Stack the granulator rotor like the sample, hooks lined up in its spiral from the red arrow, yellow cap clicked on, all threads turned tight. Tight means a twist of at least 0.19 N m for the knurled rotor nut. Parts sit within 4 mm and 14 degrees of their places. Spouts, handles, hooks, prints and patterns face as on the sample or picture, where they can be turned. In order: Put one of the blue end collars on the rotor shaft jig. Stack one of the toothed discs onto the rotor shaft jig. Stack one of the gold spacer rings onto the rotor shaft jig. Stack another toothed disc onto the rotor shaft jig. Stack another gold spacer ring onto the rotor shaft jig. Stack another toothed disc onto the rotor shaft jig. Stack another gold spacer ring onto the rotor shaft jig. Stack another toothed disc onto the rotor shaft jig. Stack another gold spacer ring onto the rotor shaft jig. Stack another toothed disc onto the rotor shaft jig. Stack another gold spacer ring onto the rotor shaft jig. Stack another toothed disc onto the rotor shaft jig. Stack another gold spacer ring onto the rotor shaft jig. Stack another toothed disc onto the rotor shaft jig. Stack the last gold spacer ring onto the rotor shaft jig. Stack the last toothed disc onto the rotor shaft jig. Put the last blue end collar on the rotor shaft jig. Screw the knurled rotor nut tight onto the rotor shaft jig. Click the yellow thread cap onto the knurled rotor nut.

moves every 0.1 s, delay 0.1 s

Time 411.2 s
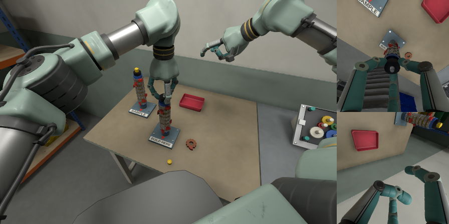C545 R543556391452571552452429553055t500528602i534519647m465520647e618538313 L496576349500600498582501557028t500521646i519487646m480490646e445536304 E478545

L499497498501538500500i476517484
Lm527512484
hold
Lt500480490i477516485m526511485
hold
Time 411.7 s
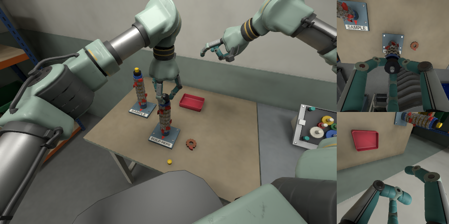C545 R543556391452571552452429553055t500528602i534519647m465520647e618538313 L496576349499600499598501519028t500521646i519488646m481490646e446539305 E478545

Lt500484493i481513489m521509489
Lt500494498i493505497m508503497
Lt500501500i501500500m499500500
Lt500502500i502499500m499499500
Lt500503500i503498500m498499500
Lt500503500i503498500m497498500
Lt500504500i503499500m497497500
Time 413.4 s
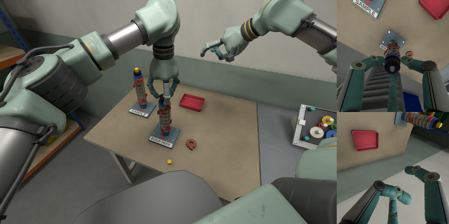C545 R543556391452571552452429553055t500528602i534519647m465520647e618538313 L496576349500600498569501573042t500529647i525485646m474486647e445532304 E478545

hold
hold
hold
Lt500495500i494504500m505502500
Li492505500
Lt500495500i496502500
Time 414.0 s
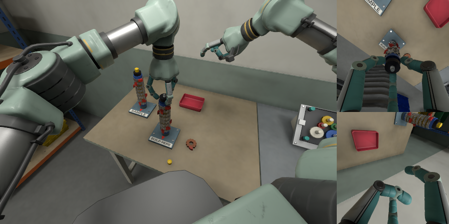C545 R543556391452571552452429553055t500528602i534519647m465520647e618538313 L496576349500600498565501576035t500525647i521488646m478487647e445532304 E478545

Lt500495500i501499500m504503500
Lt500495498i494504497m506504497
Lt500486494i481511491m517510491
Lt500479489i471516483m526515484
Lt500479489i472516483m526514484
L500498498500510500500
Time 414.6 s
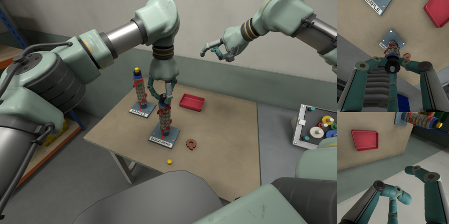C545 R543556391452571552452429553055t500528602i534519647m465520647e618538313 L496576349500600498566501575028t500521646i519489646m481490646e445532304 E478545

L500498498500529500500t500480490m525513485
L500498498500546500500t500481490
L500498498500555499500i474516483
L500498498500546499500
L499498498500528499500i474517483m527512484
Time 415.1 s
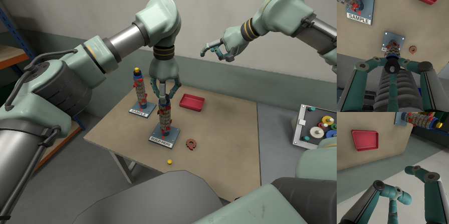C545 R543556391452571552452429553055t500528602i534519647m465520647e618538313 L496576349500600498597501525028t500521646i519488646m480490646e446538305 E478545

Lt500477488i470519479m530514480
Lt500474485i467521475m534516476
Lt500480489i472518482m528513483
Lt500481490i473517483m527512484
Lt500490496i485509493m515506494
Lt500499500i499500500m501500500
Lt500501500i501499500m499500500
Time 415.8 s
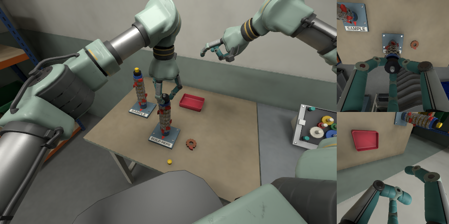C545 R543556391452571552452429553055t500528602i534519647m465520647e618538313 L496576349500600498599501516031t500522646i520488646m479489646e446538305 E478545

Lt500502500i502499500m498499500
Lt500503499i502499499m498499499
Lt500503499i503499499m498498499
Li502499500
Lt500502500i502499500m498499500
L500498498501492500500t500502501i502499501m498499501
L500498498501477500500t500502501
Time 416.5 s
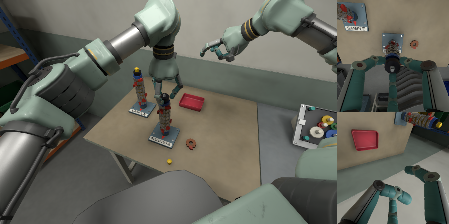C545 R543556391452571552452429553055t500528602i534519647m465520647e618538313 L496576349500600498599501516039t500527645i524486646m476487646e446538305 E478545

L499498499501463501500t500502501m499499501
L499499499500456501500
L499499498500455500500
L499498498500455500500
L499498498500463500500
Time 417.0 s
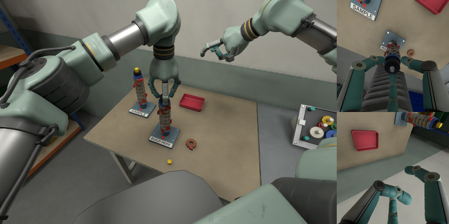C545 R543556391452571552452429553055t500528602i534519647m465520647e618538313 L496576349500600498574501567042t500529647i525485646m475486647e445533304 E478545

L499498498500477500500
hold
hold
hold
Lt500496500i497502500m504502500
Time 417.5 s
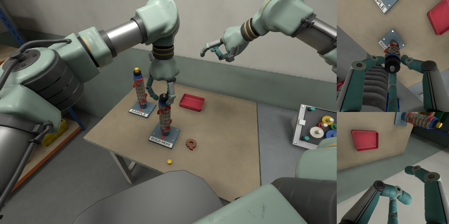C545 R543556391452571552452429553055t500528602i534519647m465520647e618538313 L496576349500600498554502584042t500529647i525485646m475486647e445531303 E478545

Lt500495500i496503500m505502500
Lt500495500m505503500
Lt500495500i496502500m505503500
Lt500496500i496502500
Lt500494497i492505496m508505496
Lt500482491i477513487m523513486
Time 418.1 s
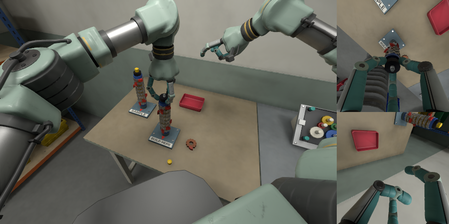C545 R543556391452571552452429553055t500528602i534519647m465520647e618538313 L496576349500600498554502584031t500523647i521488647m480488647e444531303 E478545

Lt500473484i467519476m534519475
L499498498500503500500t500475486i468518478m532518477
L499498498500520500500t500475486i468519477m532518477
L499498498500538500500t500474485i466520475m533518475
L499498498500552499500m534517475
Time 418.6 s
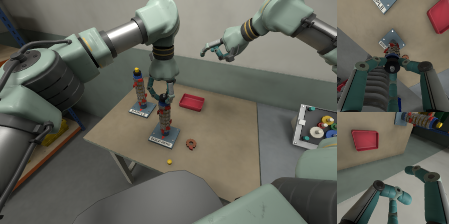C545 R543556391452571552452429553055t500528602i534519647m465520647e618538313 L496576349500600498564502577027t500521645i519488646m481491646e445533304 E478545

L499497498500553499500
L499497499501537499500
L500497499501519500500
hold
hold
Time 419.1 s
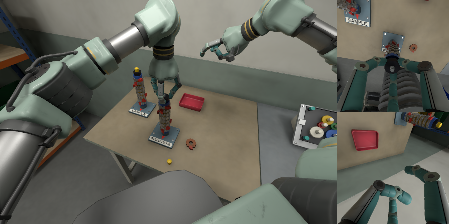C545 R543556391452571552452429553055t500528602i534519647m465520647e618538313 L496576349499600499596501529027t500521645i519488646m481491646e446537305 E478545

hold
Lt500480490i475517483m528513483
Lt500493497i491506496m510505496
Lt500501500i501500500m499500500
Lt500502500i502499500m499499500
L499498498t500503500i502499500m498499500
Lt500504500i503499500m498499500
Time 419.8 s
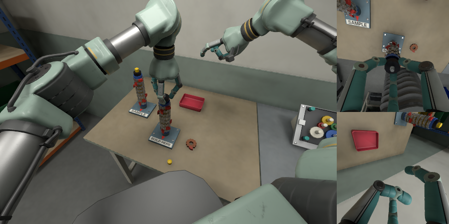C545 R543556391452571552452429553055t500528602i534519647m465520647e618538313 L496576349499600499596501529033t500524646i521486646m478489647e446537305 E478545

Lt500504500i504499500m496497499
Lt500503500
Lt500502501m498498500
Lt500502501
L499499498500497500500
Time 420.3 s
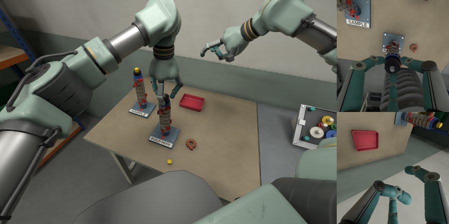C545 R543556391452571552452429553055t500528602i534519647m465520647e618538313 L496576349499600499596501529042t500529646i525485646m474486646e446537305 E478545

L499499498500482500500m500499500
L499498498500464500500
L500498499500451500500
L500498499500449500500
L500499498500464500500
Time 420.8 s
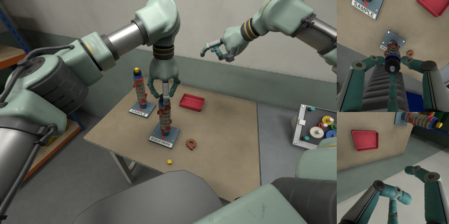C545 R543556391452571552452429553055t500528602i534519647m465520647e618538313 L496576349500600498569502572043t500529647i525485646m474485646e445532304 E478545

hold
L499499498
hold
hold
Lt500496500i497502500m503502500
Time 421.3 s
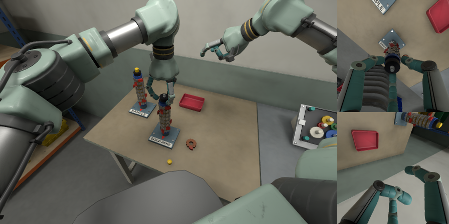C545 R543556391452571552452429553055t500528602i534519647m465520647e618538313 L496576349500600498557502582043t500529647i525485646m474485646e445531303 E478545

Lt500495500i496502500m509505500
Lt500495500i496502500m504502500
Lt500495500i496502500m504502500
Lt500498500i500501500m501501500
Lt500492496i489507495m512507494
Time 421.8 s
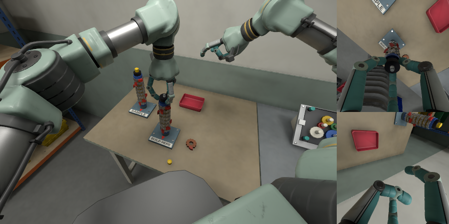C545 R543556391452571552452429553055t500528602i534519647m465520647e618538313 L496576349500600498557502582032t500523647i522487647m479488647e445531304 E478545

Lt500482491i477513487m524514486
Lt500479489i473516483m528516482
L499498498501503500500i473516483m528515482
L499498498501519500500m528515482
L499498498500538500500
L499498498500551500500i473516483m528514483
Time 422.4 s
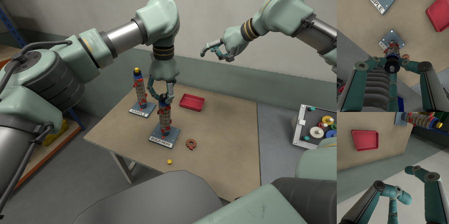C545 R543556391452571552452429553055t500528602i534519647m465520647e618538313 L496576349500600499567501574028t500521645i520488646m480490646e445533304 E478545

L499498499500553499500
L499498499500537499500
L499497499500519500500t500479488i472517481m531514480
Lt500476486i469519478m534516477
Lt500473484i466521474m537518473
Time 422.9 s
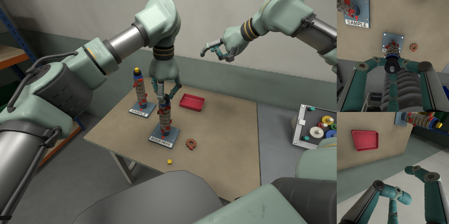C545 R543556391452571552452429553055t500528602i534519647m465520647e618538313 L496576349500600498596501526028t500520645i519488646m480490646e446538305 E478545

Lt500472483i464522471m539519470
L499497499t500478488i471518480m531515480
Lt500492497i489507495m512506495
Lt500501500i501500500m499500500
Lt500502500i502499500m498499500
Lt500503500i502499500m498499500
Lt500503500i503498500m498498500
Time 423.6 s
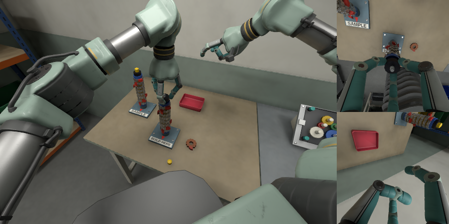C545 R543556391452571552452429553055t500528602i534519647m465520647e618538313 L496576349499600498597501526033t500523646i521487646m477489646e446537305 E478545

Li502499500
hold
Lt500501500m499499500
Lt500503500i501500500m499499500
L499499498500497500500t500503501m499499500
L499499498500482500500t500503501i502500501m499499500
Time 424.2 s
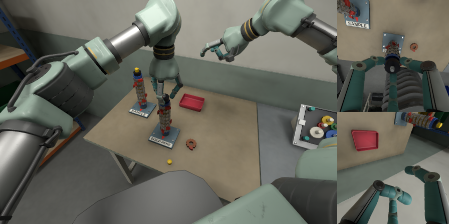C545 R543556391452571552452429553055t500528602i534519647m465520647e618538313 L496576349499600498596501527040t500528646i524485646m475487647e446537305 E478545

L499499498500464500500
L499498498501451500500
L499498498501450500500m500499500
L500498498501465500500
L500499498500482500500
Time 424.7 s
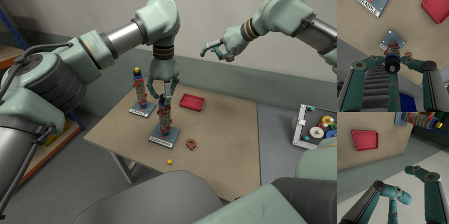C545 R543556391452571552452429553055t500528602i534519647m465520647e618538313 L496576349500600499564501577043t500529647i526485647m475485647e445531304 E478545

hold
hold
hold
L499498498t500496500i496502500m504502500
Lt500495500i495503500m504503500
Lt500495500i495503500m504503500
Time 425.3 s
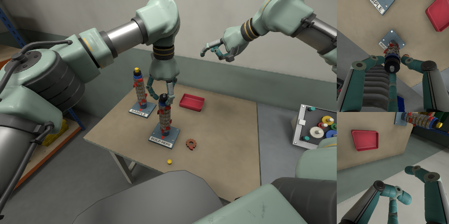C545 R543556391452571552452429553055t500528602i534519647m465520647e618538313 L496576349500600498560501580039t500527647i524486647m476486647e445531304 E478545

Lt500495500i495503500m504503500
Lt500495500i499500499m505502500
Lt500492497i487507494m511506495
Lt500482491i475515485m523513486
Lt500483491i476514486
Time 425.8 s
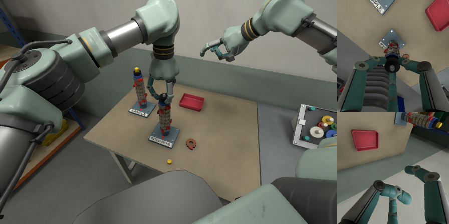C545 R543556391452571552452429553055t500528602i534519647m465520647e618538313 L496576349500600498560502580029t500521646i520488647m481488646e445531304 E478545

L499498498500503500500t500485493i478513488m519512489
L499498498500519500500t500486493i479513488
L500498498500538499500t500485493m520512489
L500498498500552499500t500485492i479514488m520512488
L500498499500553499500t500483491i477515486m523513486
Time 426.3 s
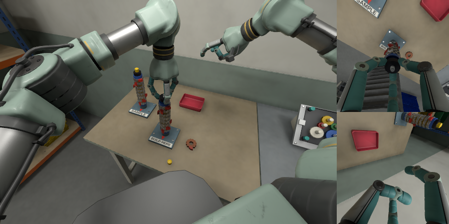C545 R543556391452571552452429553055t500528602i534519647m465520647e618538313 L496576349500600498585501553029t500521646i520488646m481489646e445535304 E478545

L500498499500538500500
Lt500479489i473518482m527515482
Lt500476487i469521478m532518478
Lt500474485i468522476m533519476
hold
